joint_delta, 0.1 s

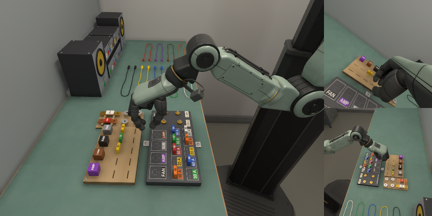R joints 64 7 112 -3 -79 5, 324 -483 121, 2 -5 -100, 35 -93 5, 11, tips 20 42 147, 30 72 149, 8 72 149, -13 49 79. Torso joints 754. Base. Camera 692 -286 525, -72 -29 -63, -39 92 2

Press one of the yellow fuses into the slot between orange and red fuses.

R492559412496529507496t500496501i500502501m500502501r500500501
